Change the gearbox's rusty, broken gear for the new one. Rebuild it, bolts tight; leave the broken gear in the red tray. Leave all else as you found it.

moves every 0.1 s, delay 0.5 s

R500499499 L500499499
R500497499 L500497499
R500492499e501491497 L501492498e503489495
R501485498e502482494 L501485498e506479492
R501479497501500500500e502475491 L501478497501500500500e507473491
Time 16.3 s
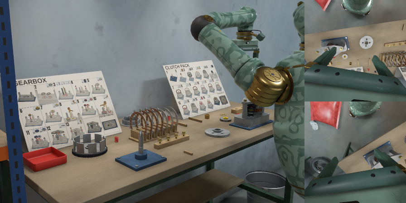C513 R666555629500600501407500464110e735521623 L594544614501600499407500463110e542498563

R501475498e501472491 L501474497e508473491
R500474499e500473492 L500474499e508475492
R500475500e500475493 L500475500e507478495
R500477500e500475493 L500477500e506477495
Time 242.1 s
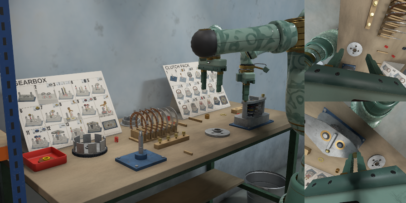C513 R603580637500600500481500402012e657513684 L557562596500600500433500574067e539510525

hold
hold
R500501500501500500510
hold
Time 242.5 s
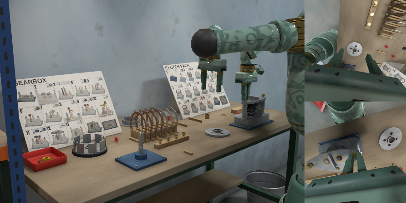C513 R603580637500600499414500450012e655506684 L557562596500600500433500574067e539510525

hold
hold
R501499500500496501500
R500499500500475501500e504511502
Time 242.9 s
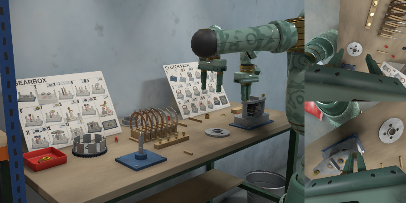C513 R603580637500600500412500452022e655506684 L557562596500600500433500574067e539510525

R500500500500454501500
R500500500500443500500
R501500500500441500500
R501500500500441501500
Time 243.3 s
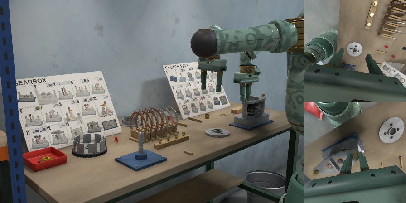C513 R603580637500600500413500450022e655506684 L557562596500600500433500574067e539510525

R501500500500441501500e505518501
R500499500500441501500
R500499500500441501500
R500500500500441501500
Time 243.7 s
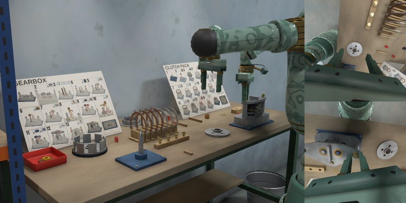C513 R603580637500600500472500404022e656512684 L557562596500600500433500574067e539510525

R500500500500441501500
R500500500500441501500e502516497
R500499500500441501500
R500500499500441501500
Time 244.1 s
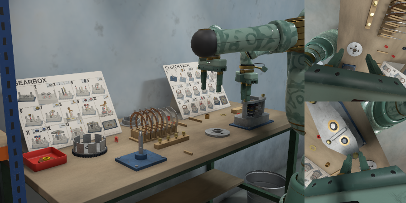C513 R603580638500600500556500417022e658519684 L557562596500600500433500574067e539510525

R501500499500441501500e503515496
R501500499500441501500
R500499500500441501500
R500500500500441501500e503515495
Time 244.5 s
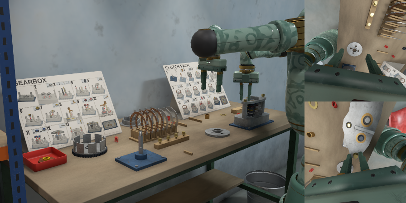C513 R603580638500600500600500500022e659525683 L557562596500600500433500574067e539510525

R500500500500442501500
R501500500500441502500
R501500500500441502500e503516493
R500500500500441501500
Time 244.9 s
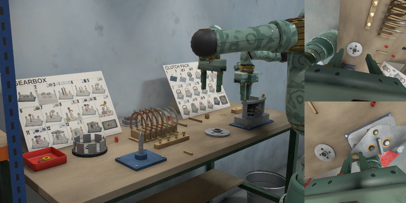C513 R603580637500600500572500569022e660531682 L557562596500600500433500574067e539510525

R500499499500441501500e501516491
R500499500500441501500
R501500500500445501478
R501500499500466500500
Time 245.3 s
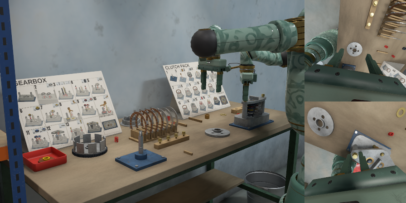C513 R603580637500600500493500600022e662537679 L557562596500600500433500574067e539510525

R500500499500487500500
hold
R500500501501504500500
R500500501501524500500e500497502
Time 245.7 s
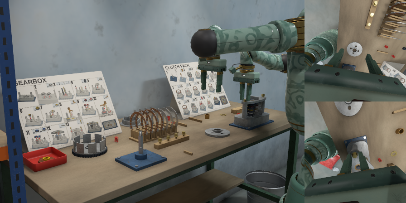C513 R603580637500600499417500555012e662543676 L557562596500600500433500574067e539510525

R500500501500545500500
R500500501500556499500
R499500501501558499500
R499500501501558499500e497486507
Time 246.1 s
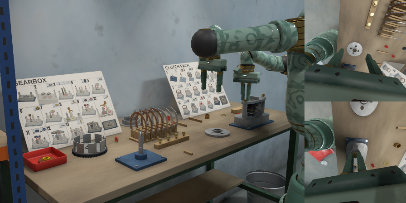C513 R603580637500600500417500556012e662544676 L557562596500600500433500574067e539510525

R499500501500558499500
R499500501500558499500
R499500501501557499500e498486505
R499500501501558499500
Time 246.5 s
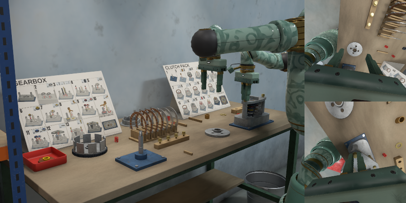C513 R603580637500600500481500598012e662539678 L558562596500600500433500574067e539510525

R499500501501558499500
R499500501501558499500
R500500501501558499500e498487504
R500500501501558499500
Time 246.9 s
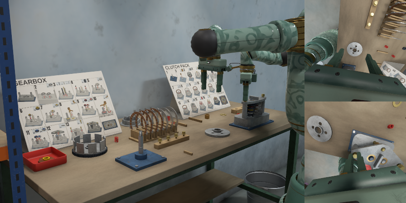C513 R603580637500600500560500580012e661533681 L557562596500600500433500574067e539510525

R500500501500558499500
R500500501500557499500
R500500501501557499500
R500500501501557499500e497488502
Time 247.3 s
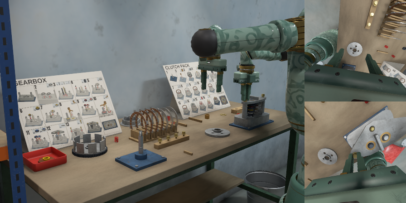C513 R603580637500600500600500508012e660527683 L557562596500600500433500574067e539510525

R500501501500558499500
R500501501500558499500
R500501501500557499500
R500501500500557499500
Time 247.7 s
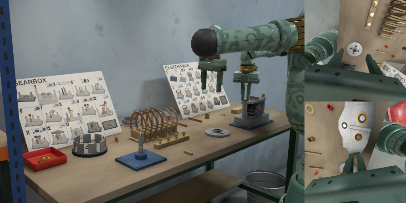C513 R603580637500600500580500440012e658521684 L557562596500600500433500574067e539510525

R500501500500557498500
R500501500500557498500e497488499
R500501500500554499500
R501501500500535500500
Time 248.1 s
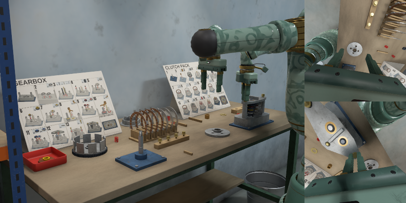C513 R603580637499600500498500400012e657515685 L557562596500600500433500574067e539510525

hold
hold
hold
R501500499500501500510
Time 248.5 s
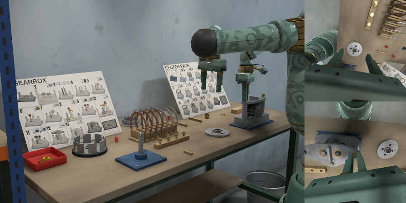C513 R603580638500600500433500426014e656509684 L557562596500600500433500574067e539510525

hold
R500500500
hold
R501493500500497500500
R502482501500493500500
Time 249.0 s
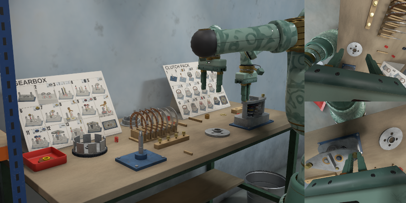C513 R603580638500600500425500434014e656509684 L557562596500600500433500574067e539510525

R504479504500480500504
R508487507500462500500
R511496509500449501500
R512499510500445501500e516518510
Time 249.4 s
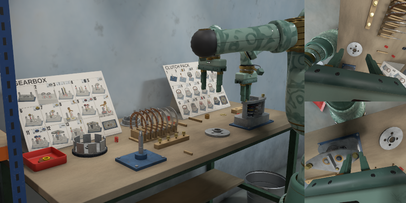C513 R603579637500600500426500433024e656508684 L557562596500600500433500574067e539510525

R512500510500445501500e516519508
R512500510500445500500e515517507
R511500510500445500500
R511501510500445501500
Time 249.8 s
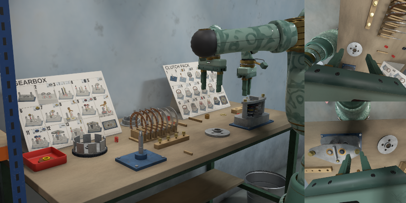C513 R605574639500600500457500410028e660507687 L557562596500600500433500574067e539510525

R511501510500444501500
R512500510501444501500
R512500510501445501500e516516503
R512501510500445501500e516518502
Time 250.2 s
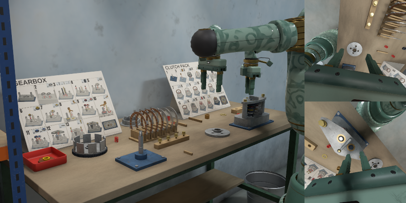C513 R610574644500600500536500407028e667515691 L557562596500600500433500574067e539510525

R512501510500445500500e515516502
R512500510501445500500e515515501
R511500509500445501500
R512501509500445501500
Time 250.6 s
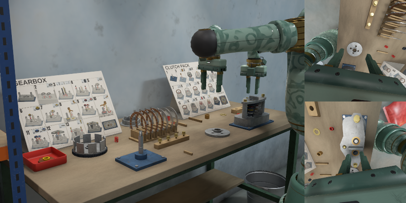C513 R615574648500600500593500463028e673521693 L557562596500600500433500574067e539510525

R512501510500445501500
R511500510501445500500e515515499
R512500510501445500500
R512500509500445501500
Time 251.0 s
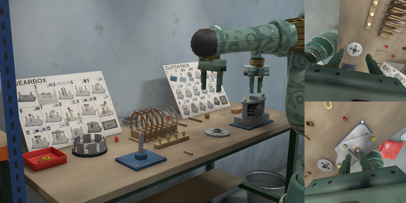C513 R620574653500600500586500552028e680528693 L557562596500600500433500574067e539510525

R512500510500445501500
R511501510500444500500e514516495
R510502509500448500500e512517494
R509503507500456500500e511515494
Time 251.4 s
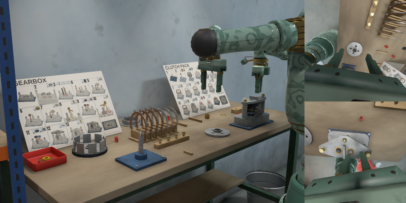C513 R625574657500600500521500598028e687534693 L557562596501600500433500574067e539510525

R507506505500469500500
R504511503501484500500
R502511501
hold
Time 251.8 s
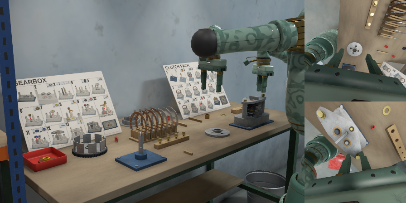C513 R630575662500600500445500583028e693540691 L557562596500600500433500574067e539510525

R500501499500500500472
hold
hold
hold
